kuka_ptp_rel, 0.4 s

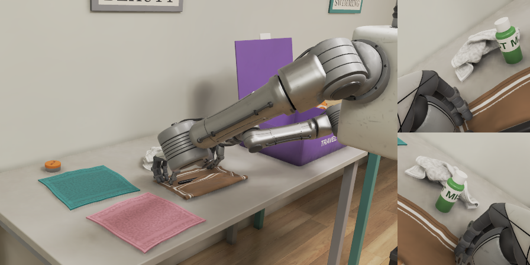R joints 39 27 -62 82 10 -57 73, 702 -95 14, 7 8 -99, 100 -1 7, 0, tips 19 52 128, 24 61 133, 7 62 133, -11 65 132. L joints 46 34 -75 83 14 -51 83, 710 122 15, 6 -8 -99, -100 0 -6, 15, tips 17 -37 132, 25 -68 135, 6 -69 135, -11 -68 131. Torso joints 827. Base. Camera -357 1099 667, 66 -69 -31, -71 -71 7

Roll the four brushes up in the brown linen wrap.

R: PTP_REL {A1 -0.23, A2 -0.06, A3 -0.05, A4 0.07, A5 -0.93, A6 0.02, A7 0.28}
R: SET_thumb({thumb_x 0.1, thumb_y -5.6, thumb_z 4.0})
R: SET_index({index_x 0.3, index_y 2.9, index_z 1.1})
R: SET_middle({middle_x 0.0, middle_y 0.3, middle_z 0.7})
R: SET_ring({ring_x 0.0, ring_y -3.2, ring_z 0.0})
L: PTP_REL {A1 -0.53, A2 0.07, A3 0.18, A4 0.36, A5 -1.49, A6 -0.09, A7 0.57}
L: GRIP(7.8)
L: SET_thumb({thumb_x 0.8, thumb_y -5.9, thumb_z 0.1})
L: SET_index({index_x 0.6, index_y 5.0, index_z 0.4})
L: SET_middle({middle_x 0.0, middle_y 4.6, middle_z 0.8})
L: SET_ring({ring_x 0.0, ring_y 3.9, ring_z 0.0})
